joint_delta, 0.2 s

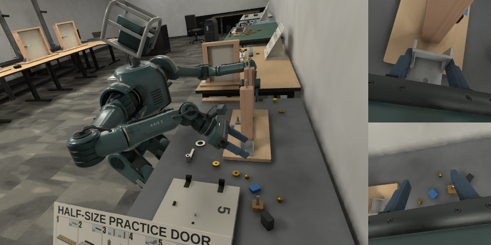R joints 106 77 -104 124 50 -52 57, 525 -309 951, 81 7 -58, 9 -100 1, 75. L joints 56 54 -46 71 107 -90 -77, 519 312 834, 1 -65 -76, -100 -2 1, 59. Torso joints 281. Base. Camera 568 -900 1378, -32 82 -48, 95 29 -14

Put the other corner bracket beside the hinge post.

R500500500500500501500500 L489480496505491519499490 B500500500
